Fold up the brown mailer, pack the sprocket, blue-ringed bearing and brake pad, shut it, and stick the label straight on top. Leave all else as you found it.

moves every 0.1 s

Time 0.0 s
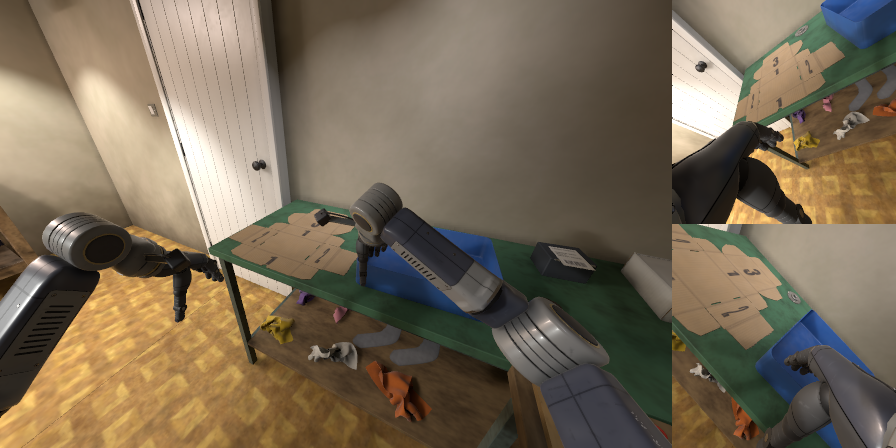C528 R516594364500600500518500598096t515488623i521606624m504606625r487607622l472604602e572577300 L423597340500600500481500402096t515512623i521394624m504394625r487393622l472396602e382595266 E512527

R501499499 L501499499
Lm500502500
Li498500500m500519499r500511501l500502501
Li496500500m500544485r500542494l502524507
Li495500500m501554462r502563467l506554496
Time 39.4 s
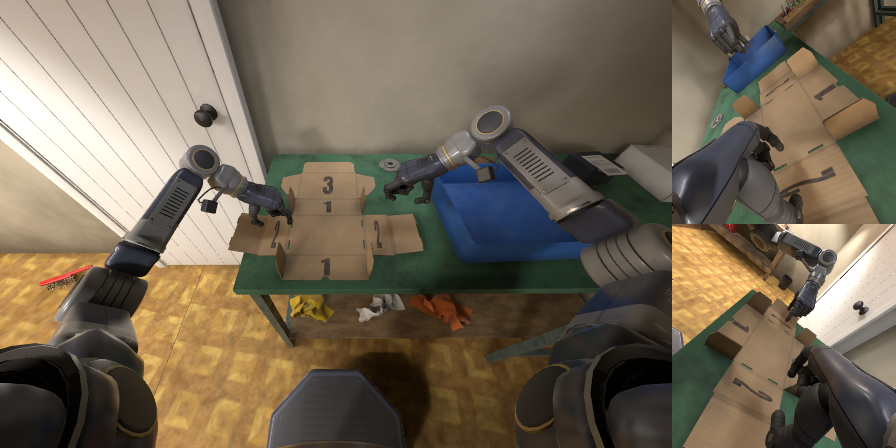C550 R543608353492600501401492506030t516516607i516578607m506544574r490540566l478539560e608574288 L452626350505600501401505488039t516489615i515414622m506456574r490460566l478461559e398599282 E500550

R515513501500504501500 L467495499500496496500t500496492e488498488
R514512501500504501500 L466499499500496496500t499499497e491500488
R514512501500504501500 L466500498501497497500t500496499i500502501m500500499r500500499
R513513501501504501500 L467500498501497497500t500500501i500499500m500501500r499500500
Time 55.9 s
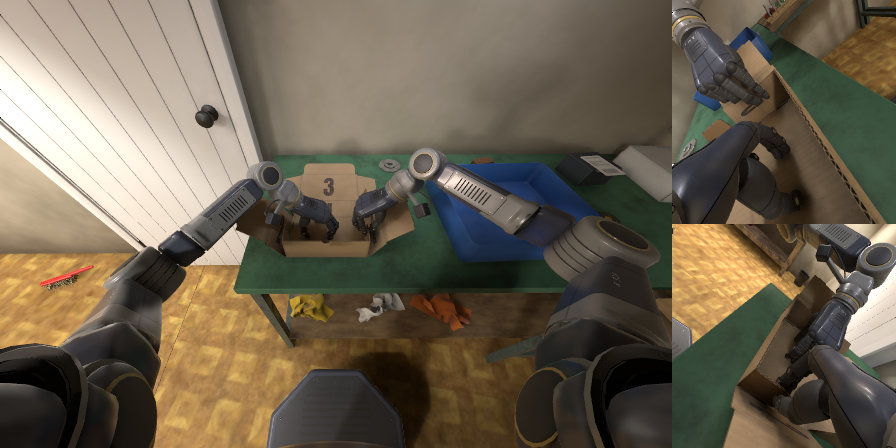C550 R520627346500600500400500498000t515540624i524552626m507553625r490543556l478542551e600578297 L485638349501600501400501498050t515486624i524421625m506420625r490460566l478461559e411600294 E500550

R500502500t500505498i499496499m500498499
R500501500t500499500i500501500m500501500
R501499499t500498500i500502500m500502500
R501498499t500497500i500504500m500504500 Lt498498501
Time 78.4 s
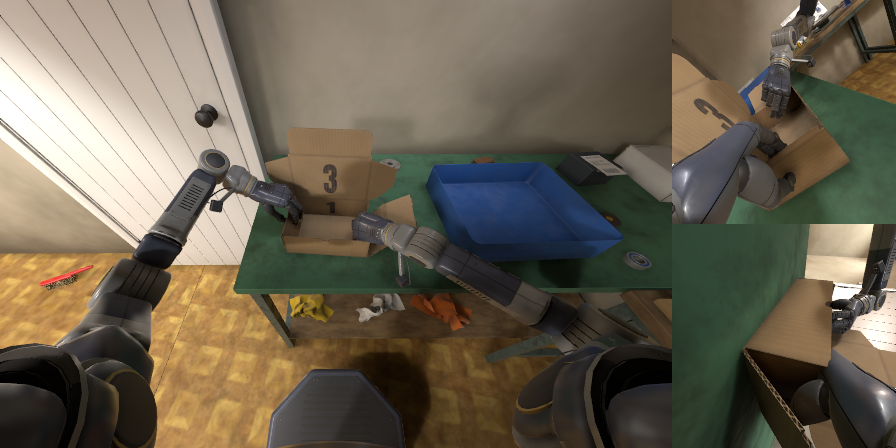C550 R519633355506557582400500507000t515538624i525551625m505550625r490543556l478541551e607604271 L464628354527596500404526507012t516463622i523437625m506437624r490458558l479459554e405601288 E500550

L501514499499500511500t501486495i499509497
L501514499499500511500t501485494i499510497m500510496l500500499
L501514499499500510500t501483494i498510497m499510496l500499499
L501514499498499510500t501483493i498510497r499500500
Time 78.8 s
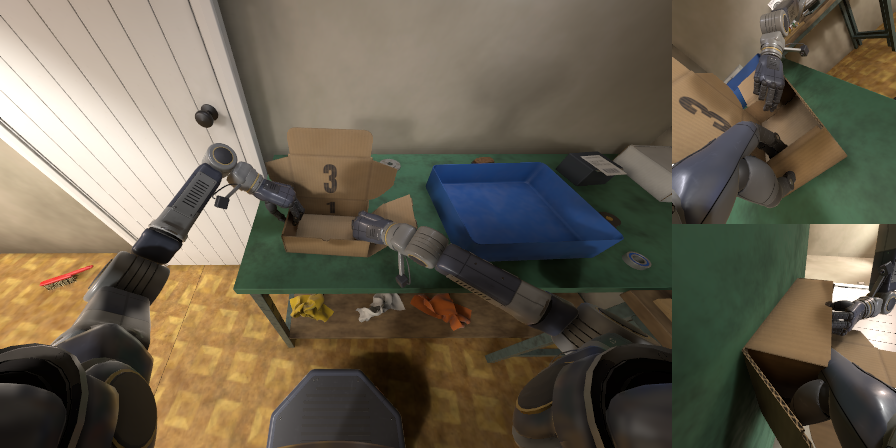C550 R519633355506558582400500507000t515538624i525551625m505550625r490543556l478541551e607604271 L464628355514599501401513507007t516462622i523440624m506440623r490458557l478459552e405598290 E500550

L501514499498499508500t501482493m499509497
L501514499498500506500t502481492i499509497m500509496l500500499
hold
hold
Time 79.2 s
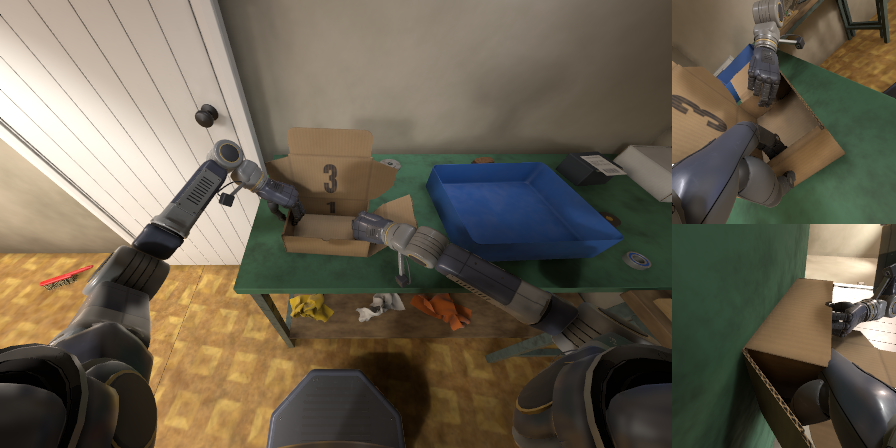C550 R520633355506558582400500507000t515538624i525551625m505550625r490543556l478541551e607604271 L464629355506600501400506507004t517461622i523442624m506442623r489457555l478458551e406596292 E500550

Lr500500501
hold
Rt500524489i496490495 L500510498498499500500
L500507498498499498500
L500504499497500497500
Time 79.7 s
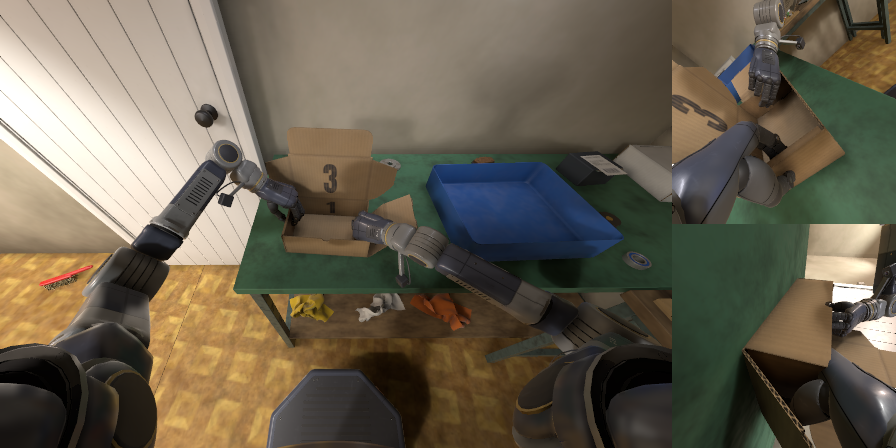C550 R519633355506558581400500507000t515538624i523551625m505550625r490543556l478541551e607604271 L464628355508600501401508507004t517461622i523442624m507442623r489456556l478458551e405597291 E500550

L500502499498500497500
Ri498488495 L501502499
hold
L501502499
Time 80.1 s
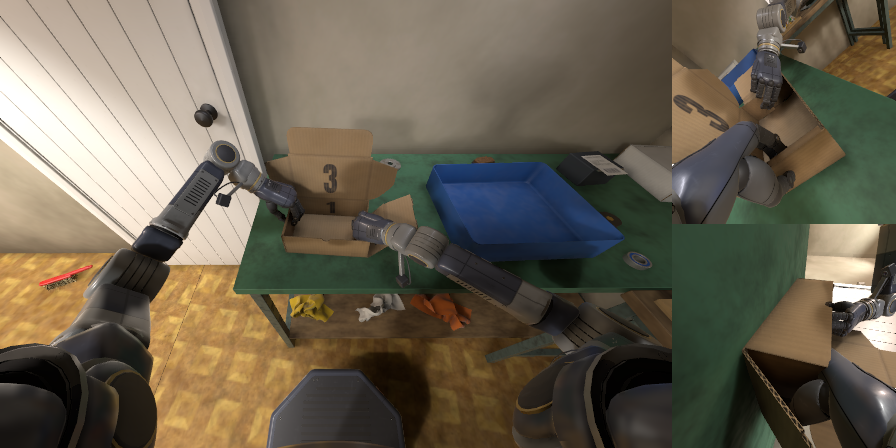C550 R519633355506558581400500507000t515538624i524551625m505550625r490543556l478541551e607604270 L464628354510599500401510507004t516461622i523442624m507442623r489456556l478459551e406597290 E500550

Ri497490496m500486491
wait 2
L501504499
L501507499499499499500
L500511499499499498500
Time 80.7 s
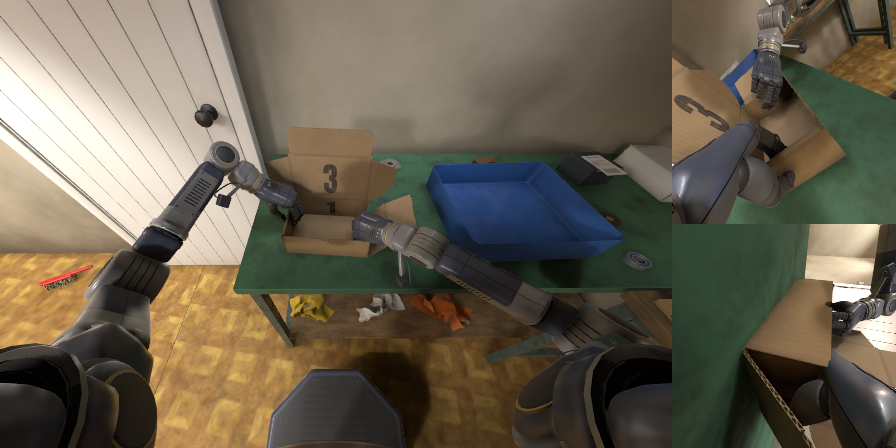C550 R520633355506558582400500507000t515538624i524551625m506550625r490543556l478541551e607604270 L464628354512599501401512507004t516461622i523442624m507442623r489456556l478459551e406598290 E500550

L500516499498500498500r500501499
Ri497489495 L500518499
L500520499497499500500
L500520499497499500500m499507497
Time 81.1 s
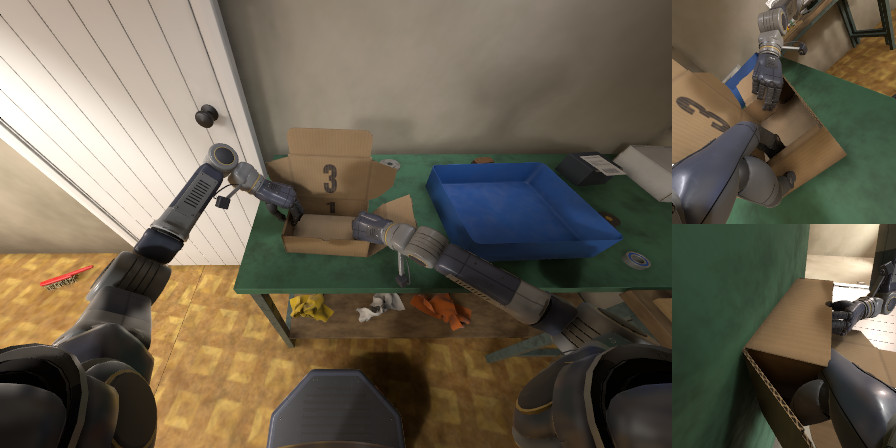C550 R519633355506558582400500507000t515538624i524551625m506550625r490543556l478541551e607604271 L464629355514599502401514508004t517462622i523443623m507443623r489456556l478459551e406599291 E500550

hold
hold
hold
Lt500490497i499503499m500503499r500501500
Lt500499500i500500501m501500500r500500501
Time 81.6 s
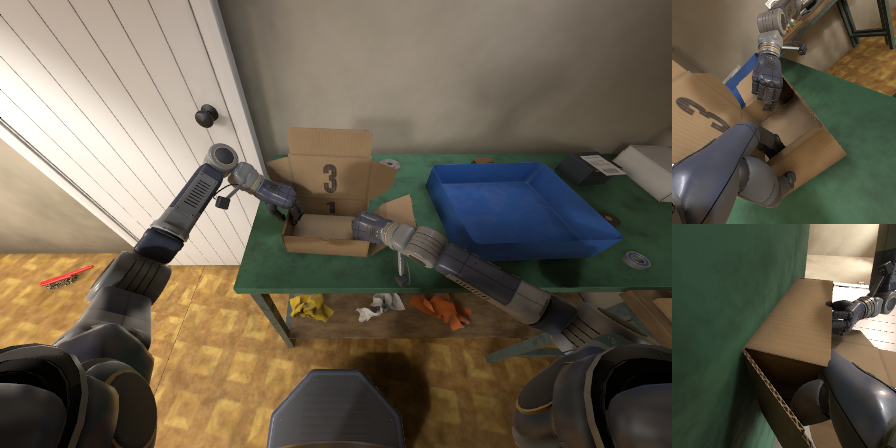C550 R519633356506558582400500507000t515538624i524551625m506550625r490543556l478541551e607604272 L464629355514599502401514508004t517462622i523443623m506443623r489456556l478459551e406599291 E500550

Lt500501500i500498500m500498500
Lt500501499i500497500m500497500
Lt500502499i500496500m500496500r500500501
Lt500507500i501492501m500492501r500502503l500500501
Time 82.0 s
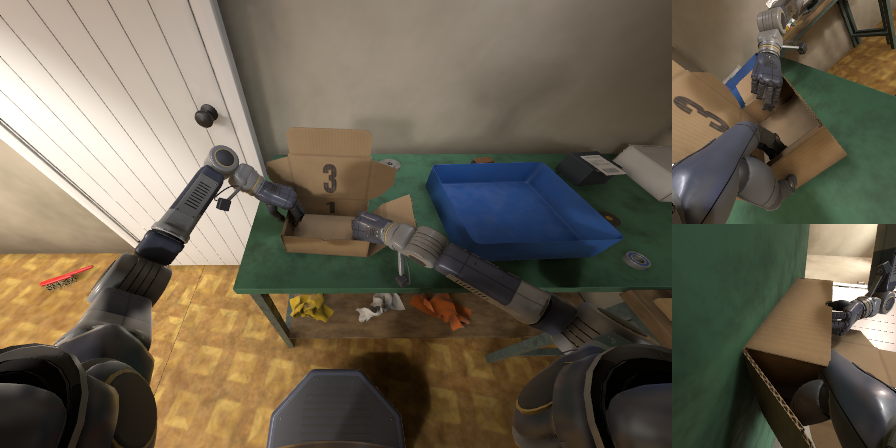C550 R519633355506558582400500507000t515538624i524551625m506550625r490543556l478541551e607604271 L464630355515599502401515508012t517467622i523440624m506440623r489456556l478459551e406600290 E500550

Lt499509501i501493501m500492501r500501504l501503503
Lt499508502i501494501m500493502r500502507l501502505
Li500496500r501503512l501501503
Li500497501r501503510l501500502
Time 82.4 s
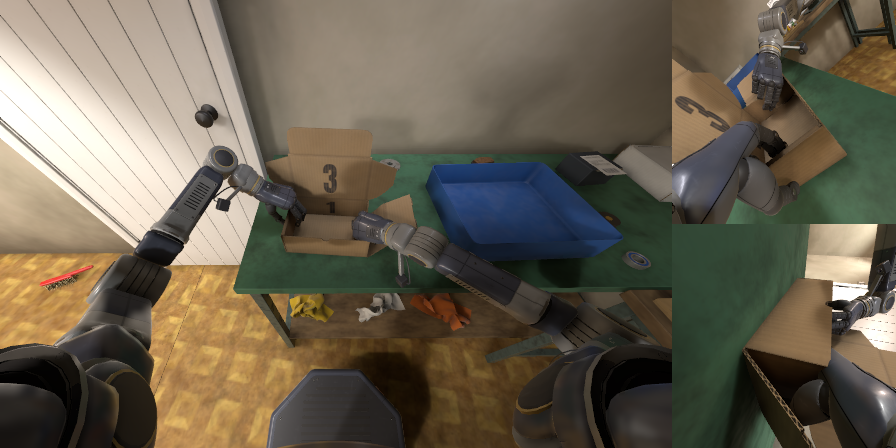C550 R519633355506558582400500507000t515538624i524551625m506550625r490543556l478541551e607604271 L464629355515599503401515507029t516476624i524432625m507431625r490458558l478461555e406600290 E500550

L499515499m500499500r500501509l501500502
L500513499r500501509
L500510499r500500510l500500502e501497503
L501508499r500500511l500500502e501496503
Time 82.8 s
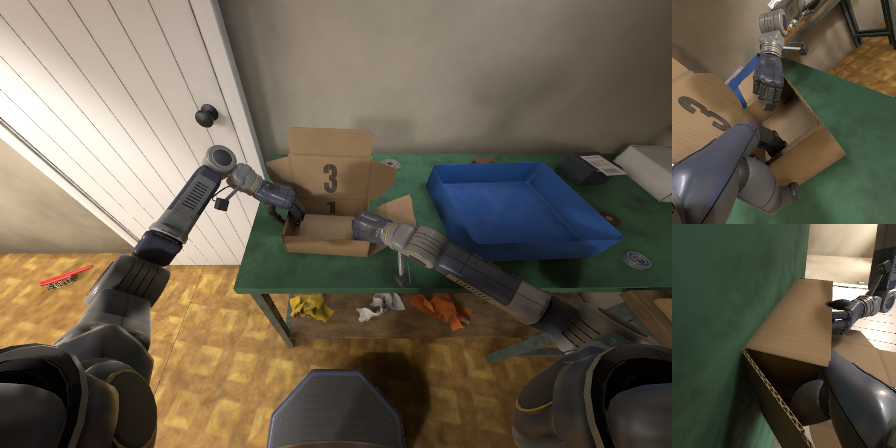C550 R520633355506558582400500507000t515538624i524551625m506550625r490543556l478541551e607604271 L463629355516599502401515507031t515476624i524430626m507430625r490461563l479461557e405599290 E500550

L502507499r500499511
Lr499498511l500500502
hold
Lr499496508
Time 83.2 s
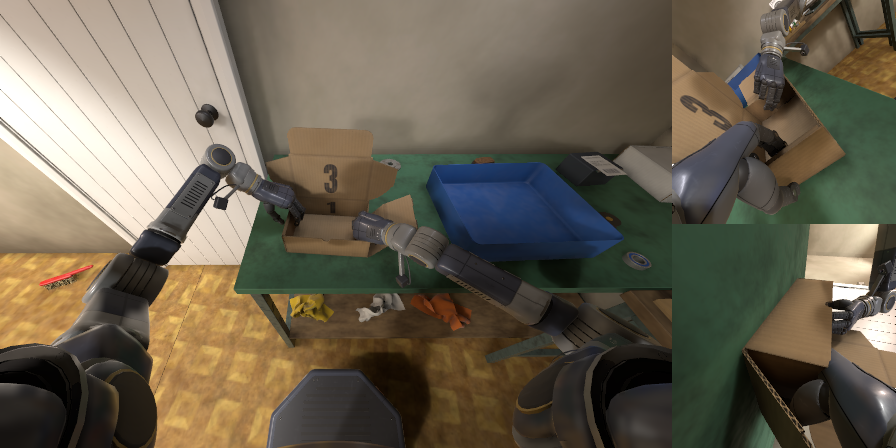C550 R520633355506557582400500507000t515538624i524551625m506550625r490543556l478541551e607604271 L463628355515599502401515506031t515476624i524430626m507430625r490462568l478461559e405599290 E500550

hold
L504508499497501500500t500495500i500506499m500505500r500498500
L503507498497501498500r500498499
L502504498497500495500i500506500m500505500r500499499
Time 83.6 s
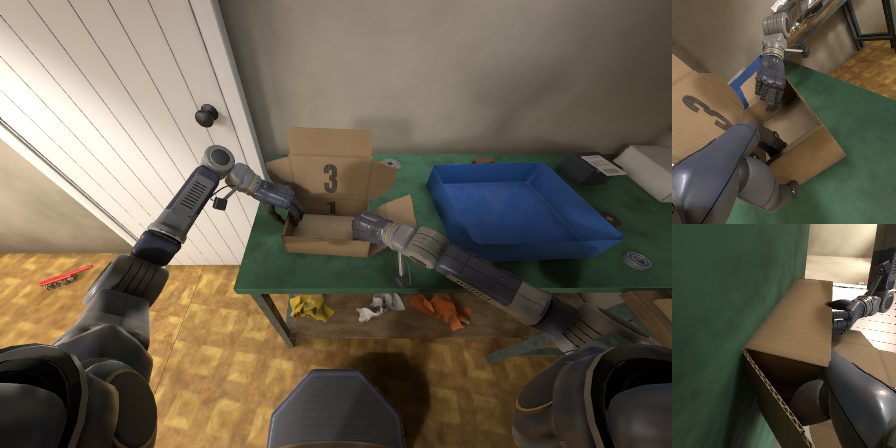C550 R520633355506558582400500507000t515538624i524551625m506550625r490543556l478541551e607604271 L463629354518598501402518506024t516473624i524435625m507434625r490460566l478461560e405599289 E500550

L500500497497500490500t499496500i500504500m500505500
L499497497497500489500t499496500i500504500m500505500
L499496498498500491500t500496500i500505500m500505500
L500497499499500495500t500496500i500504500m500505500
